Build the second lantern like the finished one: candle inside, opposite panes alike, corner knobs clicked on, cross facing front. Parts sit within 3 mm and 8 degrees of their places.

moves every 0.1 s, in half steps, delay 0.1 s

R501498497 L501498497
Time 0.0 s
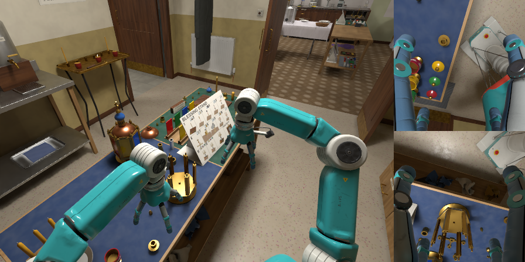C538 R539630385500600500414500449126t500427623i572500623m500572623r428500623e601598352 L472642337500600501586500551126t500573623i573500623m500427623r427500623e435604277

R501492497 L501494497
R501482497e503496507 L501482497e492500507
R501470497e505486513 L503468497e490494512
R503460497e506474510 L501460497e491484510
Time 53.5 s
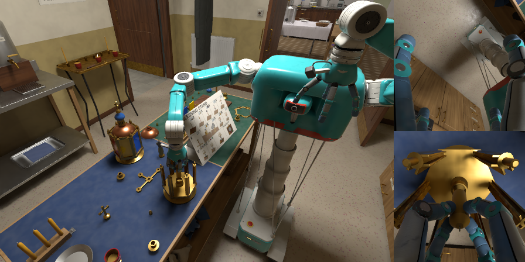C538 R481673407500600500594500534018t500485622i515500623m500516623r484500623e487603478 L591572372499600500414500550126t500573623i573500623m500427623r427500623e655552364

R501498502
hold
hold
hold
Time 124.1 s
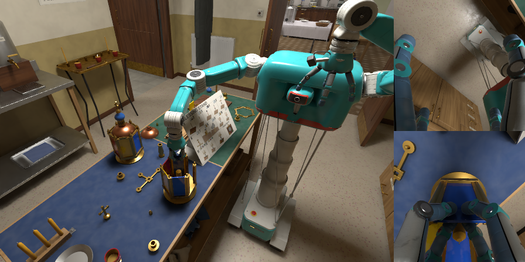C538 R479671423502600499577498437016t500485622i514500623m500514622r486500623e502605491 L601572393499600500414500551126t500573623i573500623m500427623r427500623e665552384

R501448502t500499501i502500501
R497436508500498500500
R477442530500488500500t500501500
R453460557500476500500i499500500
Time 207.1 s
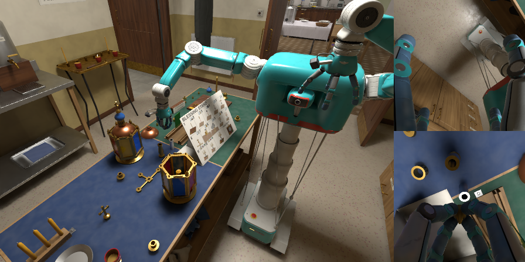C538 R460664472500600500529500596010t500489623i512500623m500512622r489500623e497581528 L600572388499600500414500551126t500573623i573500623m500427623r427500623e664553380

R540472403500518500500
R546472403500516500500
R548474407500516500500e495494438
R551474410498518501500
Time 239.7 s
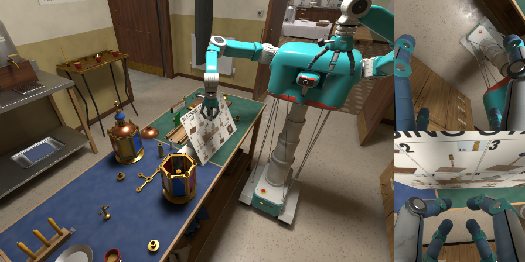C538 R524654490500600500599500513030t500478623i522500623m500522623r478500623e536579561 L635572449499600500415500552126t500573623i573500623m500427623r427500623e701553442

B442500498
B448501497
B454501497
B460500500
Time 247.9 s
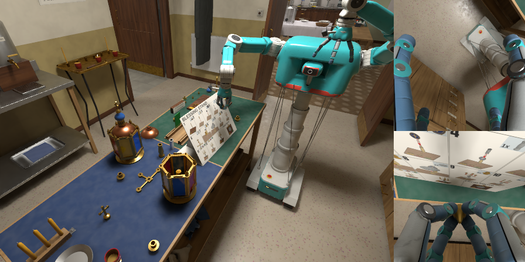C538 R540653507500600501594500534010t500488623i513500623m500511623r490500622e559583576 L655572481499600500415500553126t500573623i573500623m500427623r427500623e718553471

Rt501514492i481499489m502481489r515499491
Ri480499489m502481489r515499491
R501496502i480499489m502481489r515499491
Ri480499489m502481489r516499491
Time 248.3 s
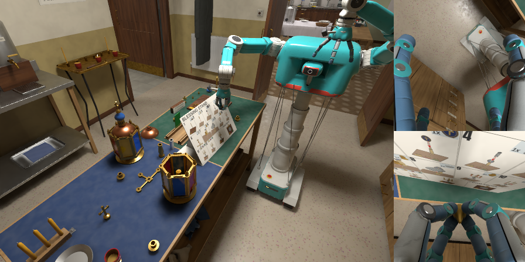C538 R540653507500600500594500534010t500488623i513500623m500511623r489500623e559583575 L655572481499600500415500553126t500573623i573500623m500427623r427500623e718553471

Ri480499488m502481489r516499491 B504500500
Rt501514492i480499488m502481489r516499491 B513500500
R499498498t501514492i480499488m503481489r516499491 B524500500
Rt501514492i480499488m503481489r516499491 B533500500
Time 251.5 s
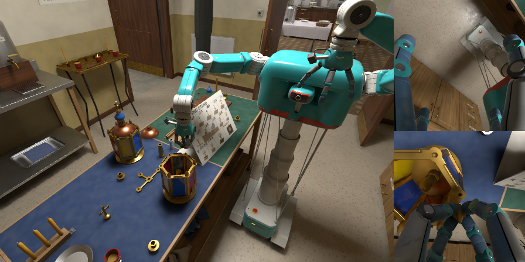C538 R489653423500600500594500534010t500488623i513500623m500511624r489500623e508583492 L604572398499600500415500552126t500573623i573500623m500427623r427500623e667553389

R503526503t501514492i479498487m503482489r515498492
R503528501t501514492i479498487m503482489r515498492
R501522502t501514492i479498487m503482489r515498492
R501508502t501514492i479498487m504482489r515498492
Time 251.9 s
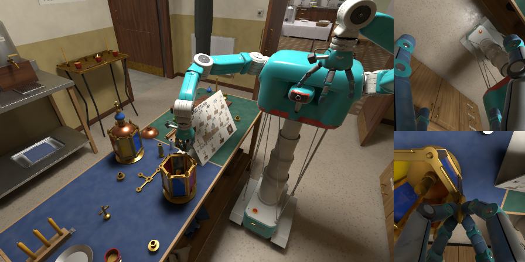C538 R489659424500600502594500534010t500488623i513500623m500511624r489500623e508586491 L604572398499600500415500552126t500573623i573500623m500427623r427500623e667553389

Rt501514492i479498487m504482489r515498492
Rt501514492i479498487m504482489r515498492
Rt501514492i479498487m504482489r515498492
R501498502t501514492i479498487m504482489r515498492
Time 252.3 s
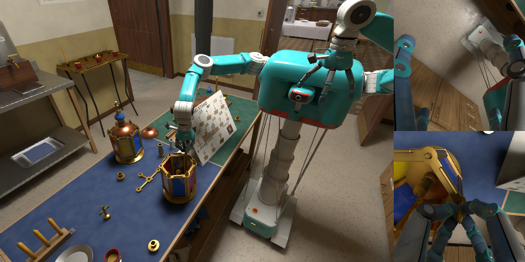C538 R489659424499600501594500534010t500488623i513500623m500511624r489500623e508586491 L604572398499600500415500552126t500573623i573500623m500427623r427500623e667553389

R503500503t501514492i479498487m504482489r515498491
R503504503t501514492i479498487m504482489r515498491
R501504502t501514492i479498487m504482489r515498492
R501506502t501515492i479498487m504482489r515498492
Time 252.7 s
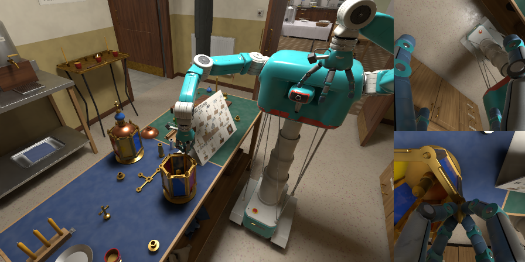C538 R489660424499600501594500534010t500488623i513500623m500511624r489500623e508587491 L604572398499600500415500552126t500573623i573500623m500427623r427500623e667553389

R501508502t501515492i479498487m504482489r514498492
R501510502t501515492i479498487m504482490r515498492
R503510501t501515492i479498487m504482490r515498492
R503510501t501515492i479498487m504482490r515498492
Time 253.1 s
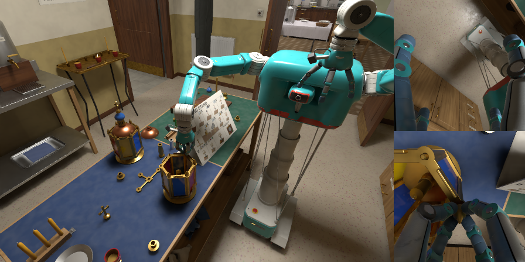C538 R489663424500600501594500534010t500488623i513500623m500511624r489500623e508588490 L604572398499600500415500552126t500573623i573500623m500427623r427500623e667553389

R503510501t501515491i479498487m504482489r515498491
R503512501t501515491i478498486m504480488r516498491
R503516501t501517490i476498484m504478486r518498489
R503516501t501518488i474498482m504476484r520498487
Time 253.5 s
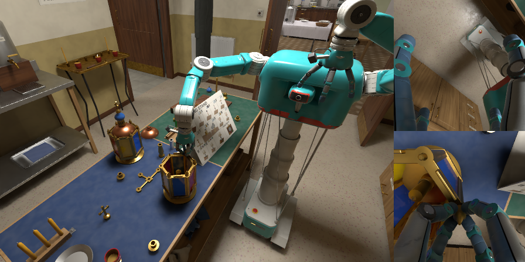C538 R489664424499600501594501534009t500488623i512500623m500511623r489500622e508589490 L604572398499600500415499552126t500573623i573500623m500427623r427500623e667553389

R503514501t501519488i474498482m504475484r521498486
R503510501t501518489i475498484m504476484r521498487
R503502501t501518489i475498483m504476484r521498487
R503498501t501518489i475498483m504476484r521498487
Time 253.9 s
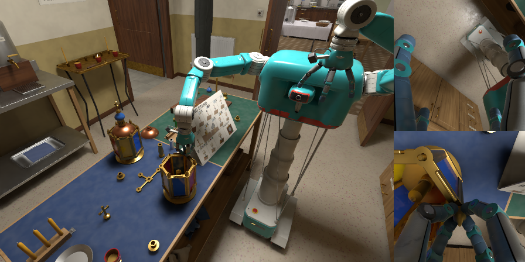C538 R489664424499600501594500534009t500489623i512500622m500511623r490500622e508589490 L604572398499600500415500552126t500573623i573500623m500427623r427500623e667553389

R503494501t501518489i475498483m504476484r521498487
R503492501t501518489i475498483m504476484r521498487
R503490501t501518488i475498483m504476484r521498486
Rt501518488i475498483m504476484r521498486
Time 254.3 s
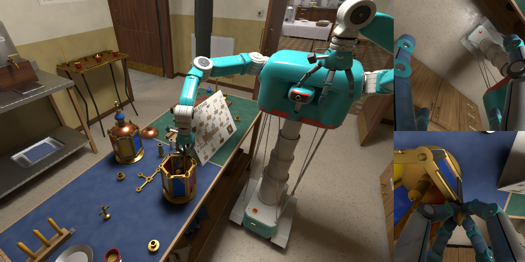C538 R489664424499600501594500534009t500488623i512500622m500511623r489500622e508589490 L604572398499600500415500552126t500573623i573500623m500427623r427500623e667553389

Rt501518488i475498483m504476484r521498486
Rt501518488i475498483m504476484r521498486
Rt501518488i475498483m504476484r521498486
Rt501518489i475498484m504476484r521498487
R503494501t501518489i475498484m504476484r521498487
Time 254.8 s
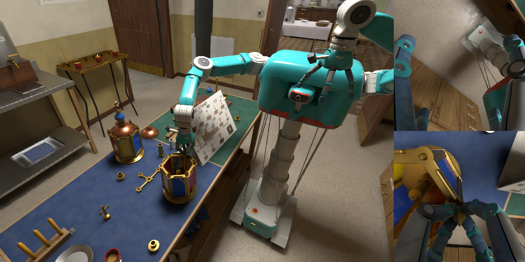C538 R489664424499600501594500534009t500488623i512500622m500511623r490500622e508588490 L604572398499600500415500552126t500573623i573500623m500427623r427500623e667553389

R503492501t501518489i475498483m504476484r521498486
R503492501t501518489i474498482m504476484r521498487
Rt501518488i474498482m504476484r521498486
Rt501518488i474498482m504476484r521498486
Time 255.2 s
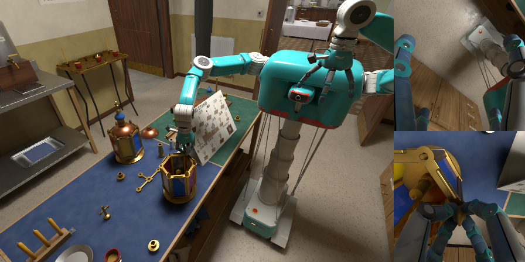C538 R489663424499600501594500534009t500488623i512500623m500510623r490500622e508588490 L604572398499600500415500552126t500573623i573500623m500427623r427500623e667553389

Rt501518489i474498483m504476484r521498487
Rt501518489i474498483m504476484r521498487
R503492501t501518489i474498483m504476484r521498487
R503486501t501518488i475498483m504476484r521498486
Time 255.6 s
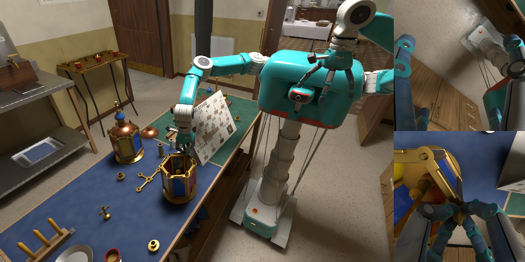C538 R489663424499600501594500534009t500488623i512500623m500510623r490500622e508588490 L604572398499600500415500552126t500573623i573500623m500427623r427500623e667553389

R503482501t501518488i475498483m504476484r521498486
R501482502t501518488i474498482m504476484r521498486
R499486503t501518489i474498483m504476484r521498487
Rt501518489i475498483m504476484r521498487
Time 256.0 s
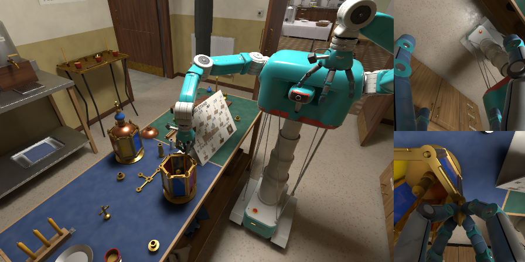C538 R489660424499600501594500534009t500489622i512500623m500511623r490500622e508587491 L604572398499600500415500552126t500573623i573500623m500427623r427500623e667553389

Rt501518489i475498483m504476484r521498487
Rt501518488i474498482m504476484r521498486
Rt501518488i474498482m504476484r521498486
R501500502t501518489i475498483m504476485r521498487
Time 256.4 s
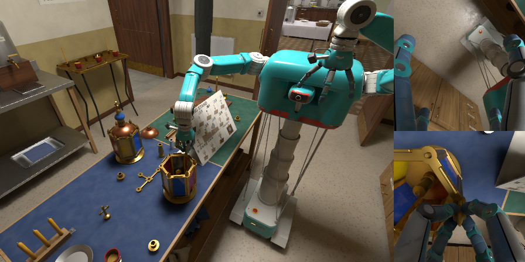C538 R489660424499600501594500534009t500488623i512500623m500511623r489500622e508587491 L604572398499600500415500552126t500573623i573500623m500427623r427500623e667553389

R501506502t501518489i475498483m504476484r521498487
R501510504t501518489i475498483m504476484r521498487
R501508504t501518489i474498483m504476484r521498487
R501506502t501518489i474498483m504476484r521498487
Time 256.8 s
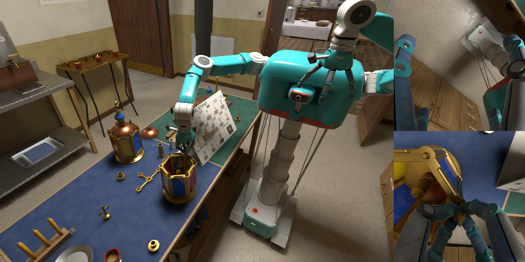C538 R489662424500600501594500534009t500489623i512500623m500511623r489500622e508587491 L604572398499600500415500552126t500573623i573500623m500427623r427500623e667553389

R503506501t501518489i474498483m504476484r521498487
R503508501t501518489i475498483m504476484r521498486
R503510501t501518489i475498483m504476484r521498486
R503512501t501518489i475498483m504476484r521498487
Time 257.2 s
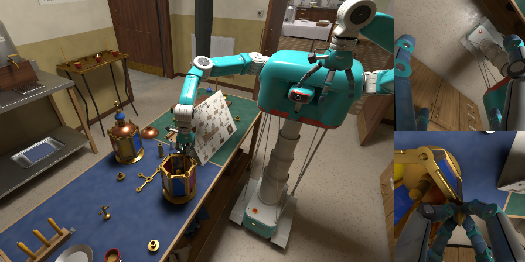C538 R489664424499600501594500534009t500488623i512500623m500511623r490500622e508589490 L604572398499600500415500552126t500573623i573500623m500427623r427500623e667553389

R503512501t501518489i475498483m504476484r521498487
R503516501t501518489i475498483m504476484r521498487
R503522501t501518489i475498483m504476484r521498487
R503522501t501518489i475498484m504476485r521498487
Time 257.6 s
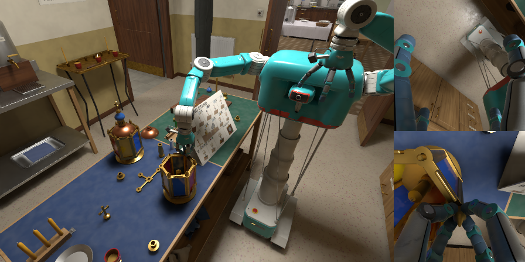C538 R489665424499600501594501534009t500489622i512500622m500511623r490500622e508590490 L604572399499600499415499552126t500573623i573500623m500427623r427500623e667553389

R503522501t500517490m500474483r523500484
R503518501
R503510501
R503504501
